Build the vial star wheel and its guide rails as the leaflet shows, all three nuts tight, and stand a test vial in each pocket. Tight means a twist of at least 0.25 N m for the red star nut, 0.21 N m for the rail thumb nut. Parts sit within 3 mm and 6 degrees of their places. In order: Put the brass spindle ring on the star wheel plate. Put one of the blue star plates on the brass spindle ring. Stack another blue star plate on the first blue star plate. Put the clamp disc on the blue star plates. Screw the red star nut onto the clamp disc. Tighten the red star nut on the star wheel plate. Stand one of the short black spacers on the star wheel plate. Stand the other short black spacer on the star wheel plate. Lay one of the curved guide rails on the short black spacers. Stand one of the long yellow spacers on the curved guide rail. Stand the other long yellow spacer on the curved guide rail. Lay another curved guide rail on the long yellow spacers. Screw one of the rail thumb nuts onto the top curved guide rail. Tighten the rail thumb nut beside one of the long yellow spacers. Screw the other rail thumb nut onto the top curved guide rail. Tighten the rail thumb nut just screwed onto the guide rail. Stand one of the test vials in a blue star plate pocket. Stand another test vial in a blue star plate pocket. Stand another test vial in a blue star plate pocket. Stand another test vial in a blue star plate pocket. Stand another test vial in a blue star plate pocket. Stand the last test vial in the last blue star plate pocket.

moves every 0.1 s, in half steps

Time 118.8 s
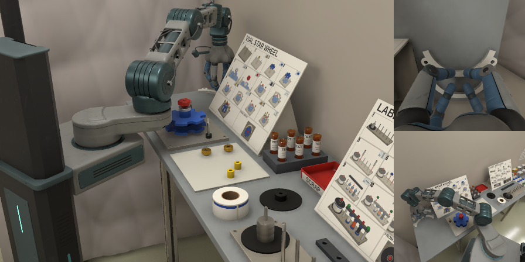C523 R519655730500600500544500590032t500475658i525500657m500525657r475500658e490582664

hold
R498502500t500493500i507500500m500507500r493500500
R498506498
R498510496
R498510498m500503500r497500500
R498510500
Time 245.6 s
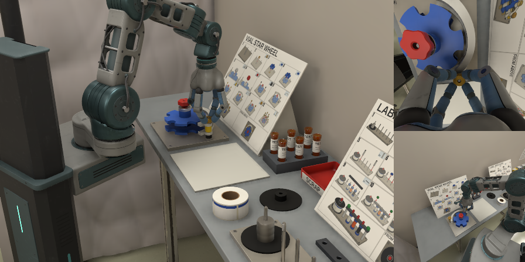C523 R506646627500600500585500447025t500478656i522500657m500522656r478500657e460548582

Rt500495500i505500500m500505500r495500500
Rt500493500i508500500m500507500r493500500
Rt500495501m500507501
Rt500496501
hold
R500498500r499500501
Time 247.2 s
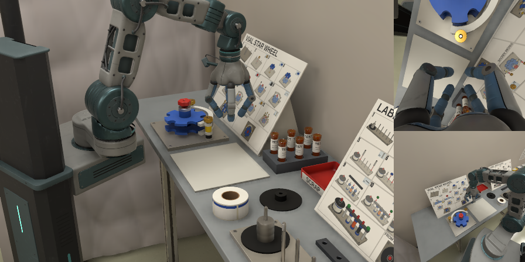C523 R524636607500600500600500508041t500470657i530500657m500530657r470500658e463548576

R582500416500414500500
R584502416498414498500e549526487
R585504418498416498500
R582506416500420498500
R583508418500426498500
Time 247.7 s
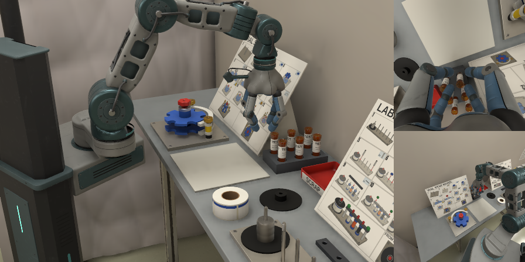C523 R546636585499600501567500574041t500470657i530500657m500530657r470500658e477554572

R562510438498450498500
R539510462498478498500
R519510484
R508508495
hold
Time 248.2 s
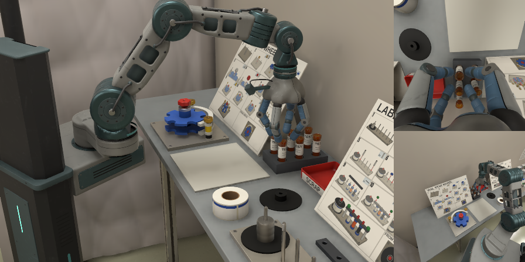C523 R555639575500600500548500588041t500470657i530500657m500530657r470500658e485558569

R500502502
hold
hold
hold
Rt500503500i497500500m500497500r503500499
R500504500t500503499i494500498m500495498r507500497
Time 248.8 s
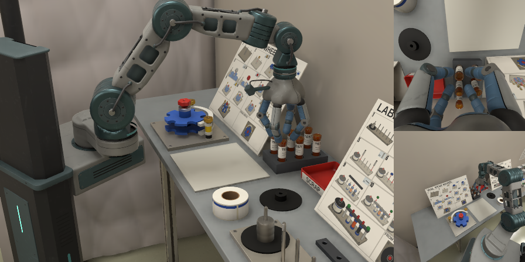C523 R555639575500600500548500588039t500471657i529500657m500529657r471500657e485558570

R500508500t500502500i497500500m500498500r503500499
R500510500t500504499i493500498m500494498r507500498
R500510500t500501501i501500501m500500501r499500501
R500512500t500503499i494500498m500494498r505500498
R500512500t500499501i503500502m500502502r497500502
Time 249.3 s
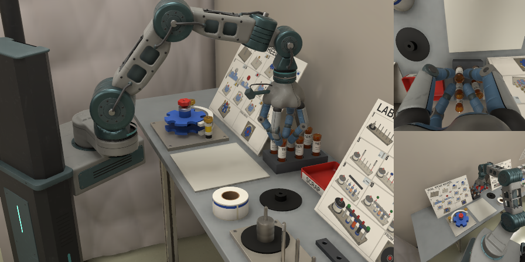C523 R555642575500600500548500588031t500475656i524500656m500524656r476500656e486559570

R500512500500498500500i502500501m500502501
R498512500
R498512500
R500512500r499500500
R502510500
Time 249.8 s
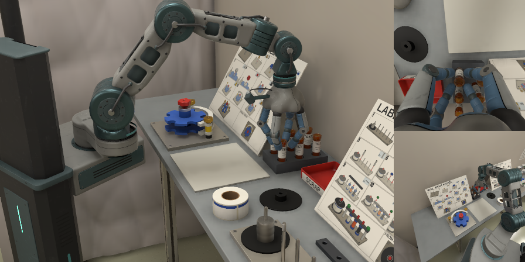C523 R555645575500600500548500588035t500473657i526500657m500527657r473500658e486559570

R500508500
hold
hold
hold
Rt500511500i490500500m500490500r511500500
Rt500512500i489500500m500489500r512500500
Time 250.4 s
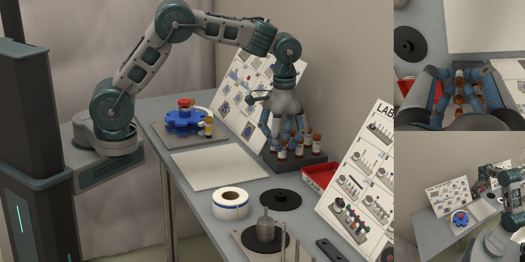C523 R555646575500600500548500588026t500478658i523500657m500523657r477500658e486560570

Rt500511500i489500500m500488500r512500500
Rt500502498i496500498m500496498r504500498
Rt500505496i491500494m500490494r509500494
Rt500509494i486500491m500485491r515500491
R500492500r514500492
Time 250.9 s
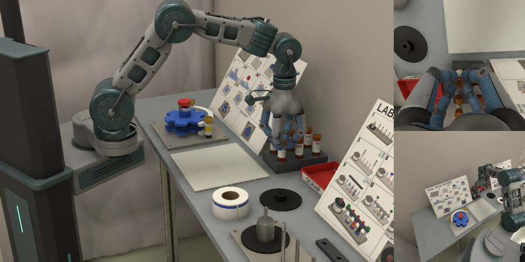C523 R555646575500600500548500588019t500482657i519500657m500519657r481500657e486560570

R500476500t500508496
R498462502m500487493e490496497
R492460505
R473464513500496500500
R447472529500488500500
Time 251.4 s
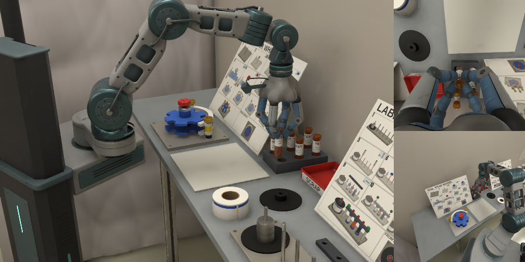C523 R552637577500600500546500589018t500482657i518500656m500519657r481500657e483557569

R428476549500480500500
R422480566500476500500
R428482583500476502500
R433482597500478502500
R438482604500478502500
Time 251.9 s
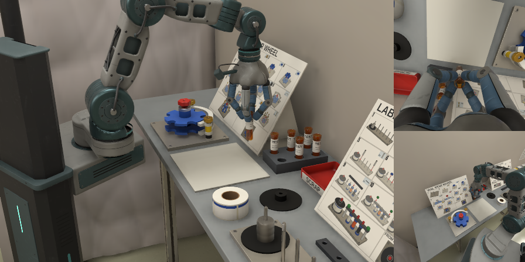C523 R535632595501600500529500596018t500482657i518500656m500519657r481500657e468550573

R440484610500478502500
R442486610500480502500e485496528
R444488610502482502500e491504527
R442490608502482502500
R438490608500482502500
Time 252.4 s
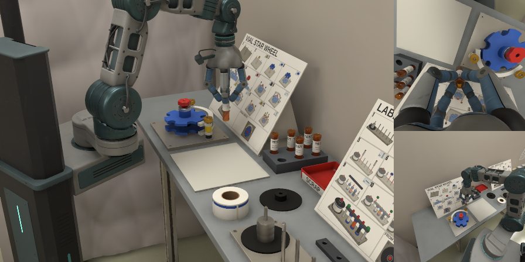C523 R518628626500600500510500600018t500482657i518500656m500519657r481500657e463548580

R436494609500484502500
R432496605502484500500
R429498597502486500500
R432502591500490502500
R447506571500494502500
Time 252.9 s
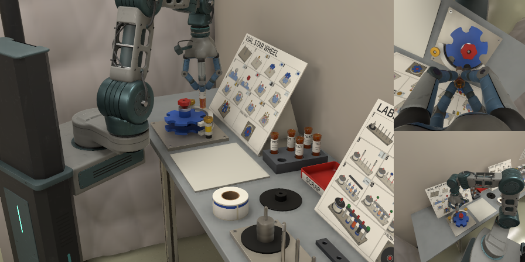C523 R500628651500600499498501600018t500482657i518500656m500519657r481500657e464548590

R468508539
R485506513
R498506502
R502506502
R502504500
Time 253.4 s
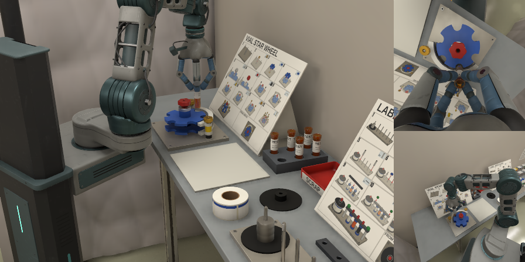C523 R497630655500600500498500600018t500482657i518500656m500519657r481500657e464548593

hold
hold
hold
R500500498502500500500
R498502498
R498504498504500498500
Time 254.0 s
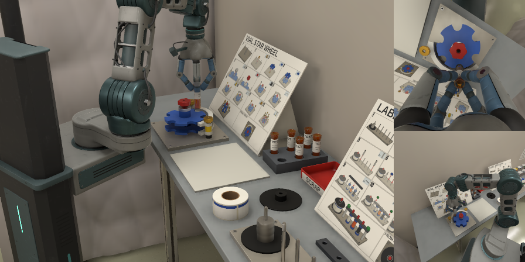C523 R497630654500600501498499600018t500482657i518500656m500519657r481500657e464548592

R500508500
R500510500
R500512500
R500512500
R500512500i488500494m500486493
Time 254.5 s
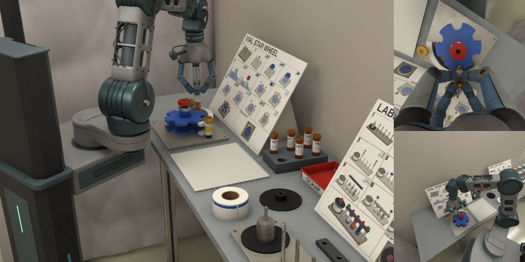C523 R497633654501600502498498600018t500482657i518500656m500519657r481500657e464548592

R500512500
R500512500
R500512500
R500512500
R500512500
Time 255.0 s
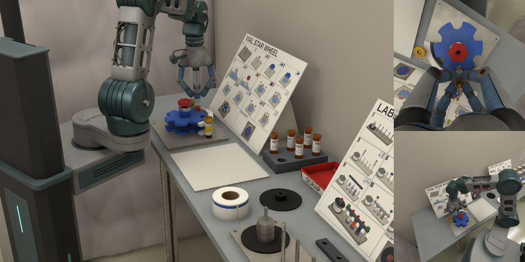C523 R497636655501600502498498600018t500482657i518500656m500519657r481500657e464549593

R500510500
R500510500
R500512500e496508504
R500512500
R498512500
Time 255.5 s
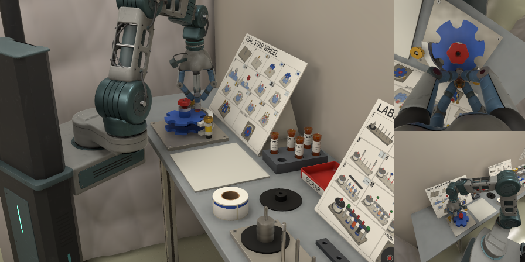C523 R497639654501600502498498600018t500482657i518500656m500519657r481500657e464550594

R500512500
R500512500
R500510498
R500512500
R500512500
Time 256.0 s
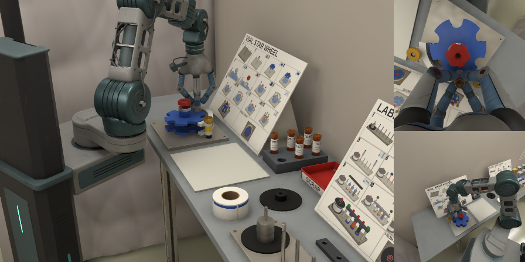C523 R497642654501600502498498600018t500482657i518500656m500519657r481500657e464550595

R500512500
R500510500
R500508500
hold
hold
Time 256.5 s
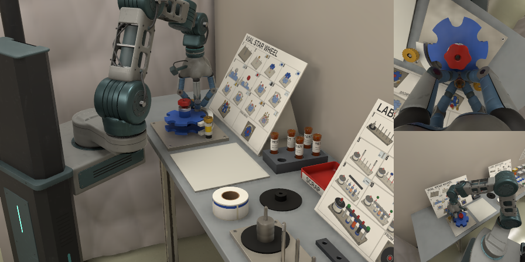C523 R497644654501600502498498600019t500482657i519500657m500520657r481500657e465551595

hold
Rt500503498i494500497m500493496r507500497
Rt500501500i499500500m500501500r499500500
Rt500498500i502500500m500502500r498500500
Rt500496500i504500500m500504500r496500500
Rt500493500i507500500m500506500r494500500
Rt500493500i507500500m500506500r494500500
Ri504500500m500503500
hold
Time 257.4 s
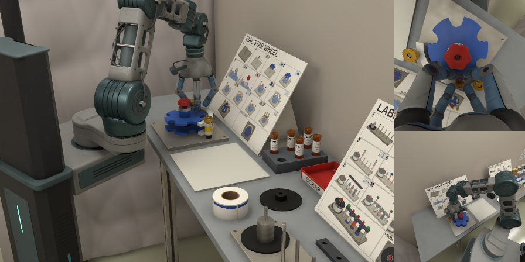C523 R497644654501600502498498600034t500474657i526500657m500527657r474500657e465551595

R500498500
R500496500t500500501i500500501
R500484500
R500468500
R507460493500502500500
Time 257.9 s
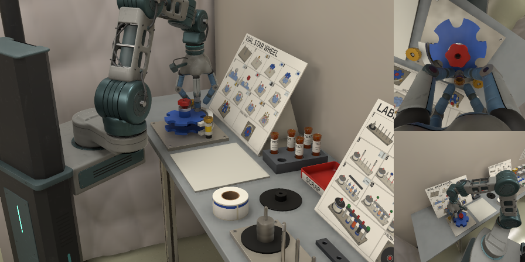C523 R497641654501600502498498600035t500473658i527500658m500527657r473500657e464550594

R523462484500504500500m500500501
R545472466504514500500
R569482441508524497500
R583490420510530497500
R581498406510532497500
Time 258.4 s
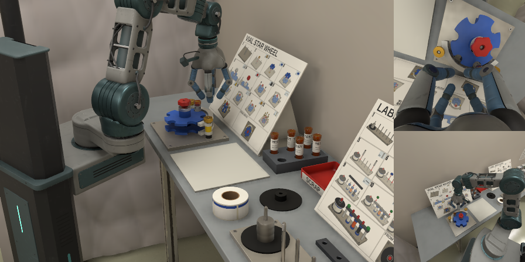C523 R511634643503600506513493599035t500473658i527500658m500527658r473500657e464548586

R575502400510532499500
R570502395510532499500e494508454
R568504393510532499500
R564506393510530499500
R567506397510530499500
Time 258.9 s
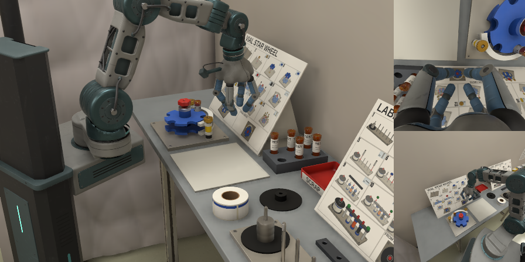C523 R529635616506599514540484590035t500473658i527500658m500527658r473500657e464550575

R571504397512528499500
R573502399512528499500
R577504402510526501500
R569506421506520501500
R551508447504512500500
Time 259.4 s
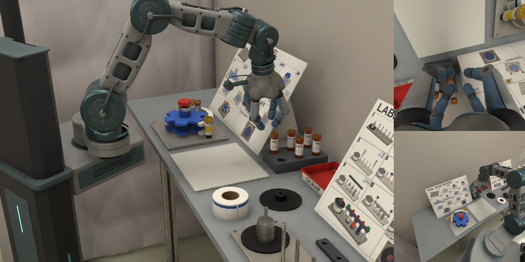C523 R548636591510597521560477577035t500473658i527500658m500527658r473500657e474554566

R530508473
R511508491
hold
R498502500
hold
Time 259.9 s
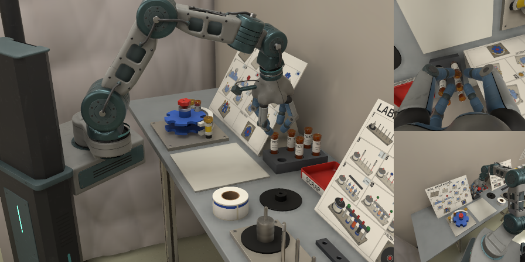C523 R552638588511597522561476576035t500473658i527500658m500527658r473500657e477555565

R500502500
hold
hold
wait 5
R500502500
R500506500
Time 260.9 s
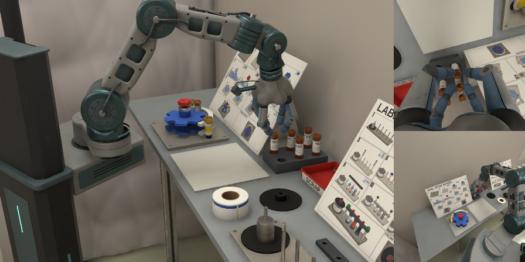C523 R552638588511597522561476576035t500473658i527500658m500527658r473500657e477555565

R500510500
R500512500e502510498
R500512500
R500510500
R500510500
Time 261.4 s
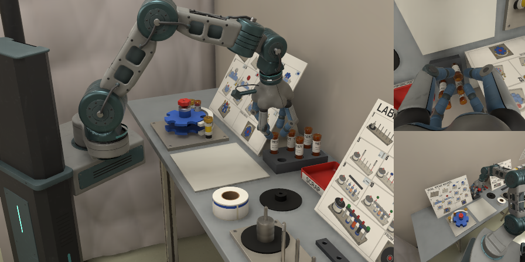C523 R552641588511597522561476576035t500473658i527500658m500527658r473500657e477557564

R500512500
R498512500
R498512500
R500512500
R500512500
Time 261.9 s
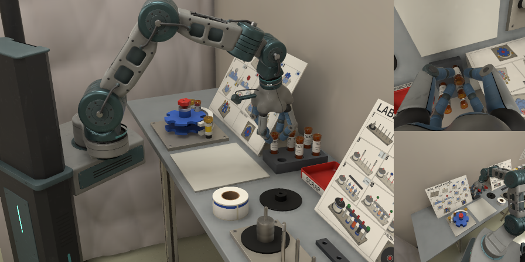C523 R551644588511597522561476576035t500473658i527500658m500527658r473500657e478557564

R500512500
hold
hold
hold
Rt500511500i488500500m500488500r510500501
Rt500513500m500487500r511500501
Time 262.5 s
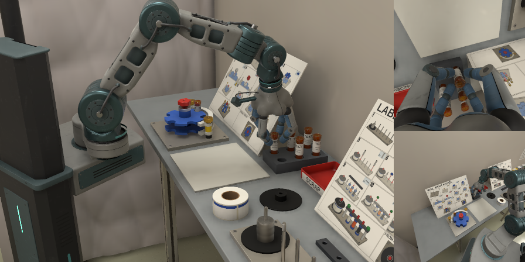C523 R551646587511597522561476576034t500473658i526500658m500527658r473500657e478557565

Rt500509499i492500499m500492499r512500500
Rt500501499i498500499m500498499r504500499
Rt500506497i492500496m500490495r507500496
Rt500510495i486500493m500485492r512500493
Rt500511495i484500492m500483492r514500492
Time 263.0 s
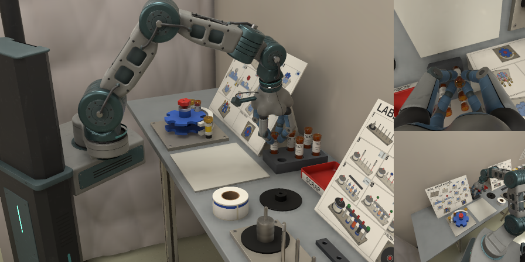C523 R551646587511597522561476576019t500481658i518500658m500520658r481500658e478557565

hold
R500490500r514500493
R500470500
R491454507
R472452521500504500500t500511495m500483492r515500493
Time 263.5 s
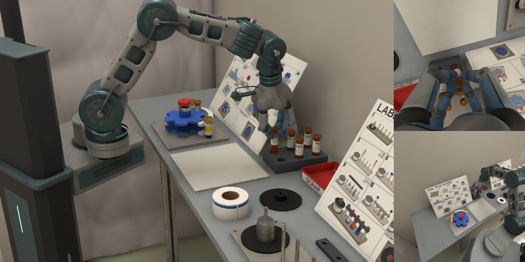C523 R551641588511597522561476575019t500482658i518500658m500519658r481500658e476556565

R447458539500506500500i484500492
R427462557500512500500
R419466574500516502500m500482491r516500492
R420468588500516502500
R427470595500516502500
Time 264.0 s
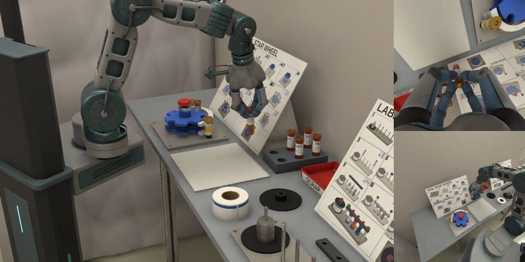C523 R533631604514597520569476568018t500482658i518500658m500519658r481500658e459548569

R433472599500518502500
R435476599500518502500
R431484599500518502500
R425494594500518500500e479498514
R416506586500516500500e479500512
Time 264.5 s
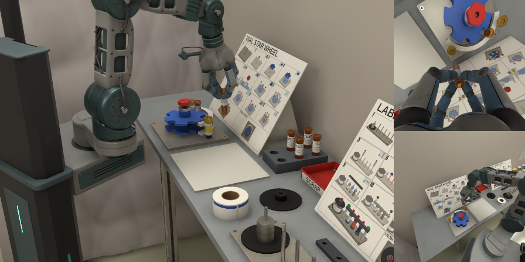C523 R516626629516597518580476556018t500482658i518500658m500519658r481500658e451545572

R418514568500514500500
R442518546
R468516523
R485512507
R494508503
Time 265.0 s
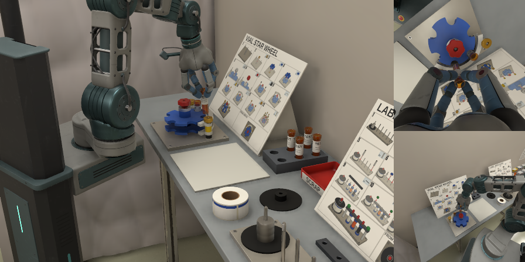C523 R502629640518597516583476551018t500482658i518500658m500519658r481500658e449545574

hold
hold
hold
R500500500498500502500
R502502502492500505500
R502504502491500507500
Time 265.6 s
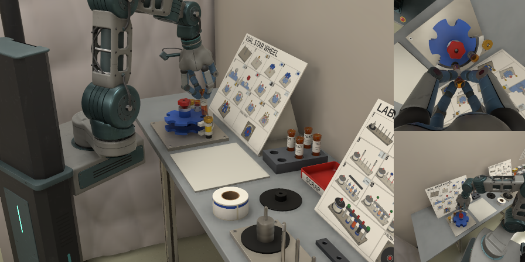C523 R502630640516598515583479551018t500482658i518500658m500519658r481500658e451545575

R500508502
R498510500
R498512500
R500512500
R500512500
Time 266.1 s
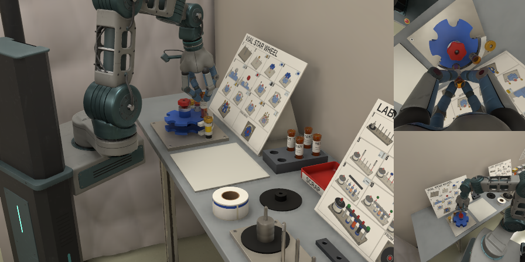C523 R502633640514598512584482552018t500482658i518500658m500519658r481500658e452546577

R500512500
R500512500
R500512500
R500512500
R500512500
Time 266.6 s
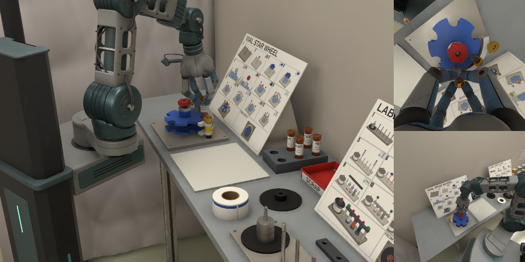C523 R502636640514598512584482552018t500482658i518500658m500519658r481500658e453546578

R500512500
R500510500
R500510500
R500512500
R500512500m501483491
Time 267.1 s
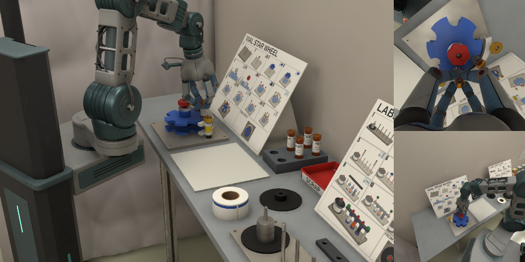C523 R502639640514598512584482552018t500482658i518500658m500519658r481500658e454546579

R500512500
R500512500
R500512500m501483492
R500512500m501483492
R500510500m501483492
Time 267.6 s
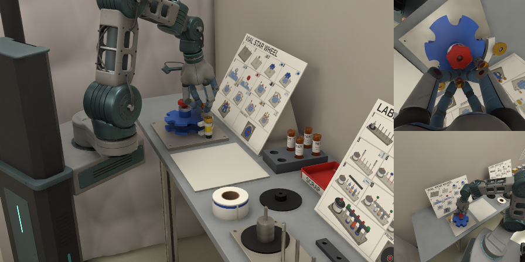C523 R502642640514598512584482552018t500482658i518500658m500519658r481500658e454546580

R500510500m501483492
R500510500m501483492
R500510500m501483492
Rm501483491
Rm501483491
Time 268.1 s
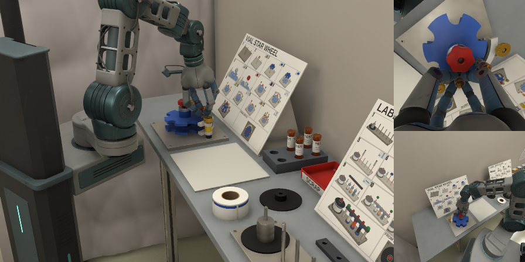C523 R502645640514598512584482552018t500482658i518500658m500519658r481500658e455547581

Rm501483491
Rm501483492
Rm501483492
Rt500506497i492500496m501491496r508500496
Rt500499500i499500500m500500499r501500500
Rt500498500i502500500m500502500r498500500
Rt500496500i504500500m500504500r496500500
Rt500492499i509500499m500508499r492500499
Rr492500499
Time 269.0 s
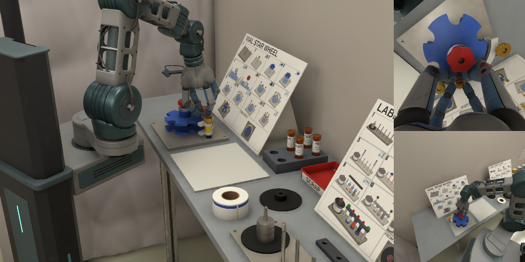C523 R502645640514598512584482552031t500475657i524500658m500525658r475500658e455547581

Rt500496500i505500500m500504500r496500500
Rm500501500
R500498500
R500496500
R500484500
R500466500
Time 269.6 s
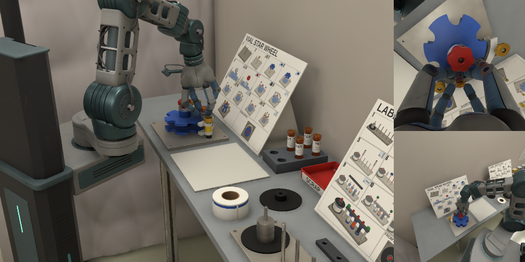C523 R502643640514598512584482552036t500473658i527500658m500527658r473500658e455546580

R509458491
R526462473498496500500
R547472447494490503500
R569482425492484503500
R580488410492480503500
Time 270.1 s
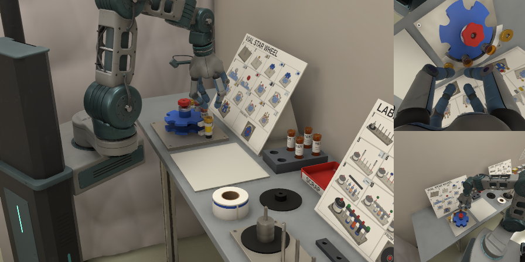C523 R509635632513599511581483556036t500473658i527500658m500527658r473500658e454546576

R583492402492478505500
R581494400492478505500
R581498400492478503500e539516490
R581498402492478503500e545524490
R583500402492478503500e557524491
